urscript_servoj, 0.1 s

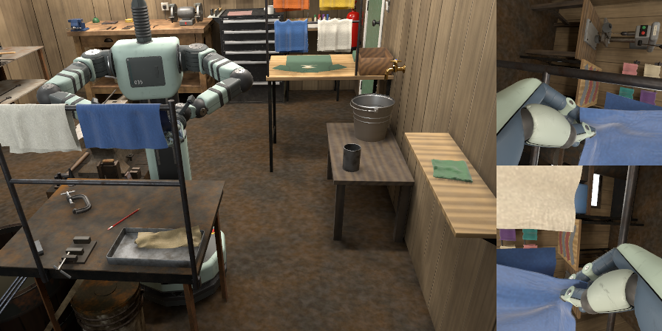R joints 82 27 82 93 -16 63 43, 685 -42 1204, 81 43 40, 58 -47 -66, 0, tips 15 35 105, 19 42 106, 6 40 106, -10 38 102. L joints 82 41 84 95 -12 47 51, 703 133 1206, 79 -43 44, -60 -36 71, 0, tips 11 -36 105, 18 -41 105, 3 -40 106, -10 -39 102. Torso joints 840. Base. Camera 1901 328 1724, -88 4 -47, 7 100 -4
servoj([1.4391, 0.4645, 1.4302, 1.6292, -0.2811, 1.0969, 0.7472]) # right
rq_move(255) # right
set_thumb([0.015, 0.035, 0.105]) # right
set_index([0.019, 0.042, 0.106]) # right
set_middle([0.006, 0.040, 0.106]) # right
set_ring([-0.010, 0.038, 0.102]) # right
servoj([1.4295, 0.7095, 1.4677, 1.6554, -0.2106, 0.8129, 0.8907]) # left
rq_move(255) # left
set_thumb([0.011, -0.036, 0.105]) # left
set_index([0.018, -0.041, 0.105]) # left
set_middle([0.003, -0.040, 0.106]) # left
set_ring([-0.010, -0.039, 0.102]) # left
set_torso([0.840])
set_base([0.000, 0.000, 0.0000])

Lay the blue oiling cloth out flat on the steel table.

servoj([1.4042, 0.5167, 1.5302, 1.7324, -0.1744, 1.1224, 0.7530]) # right
set_thumb([0.017, 0.063, 0.090]) # right
set_index([0.015, 0.024, 0.097]) # right
set_middle([0.004, 0.032, 0.101]) # right
set_ring([-0.010, 0.039, 0.102]) # right
servoj([1.4463, 0.7832, 1.4955, 1.7794, -0.1130, 0.8411, 0.9277]) # left
set_thumb([0.016, -0.065, 0.089]) # left
set_index([0.015, -0.023, 0.096]) # left
set_middle([0.005, -0.031, 0.101]) # left
set_torso([0.839])
set_base([0.000, 0.000, -0.0002])
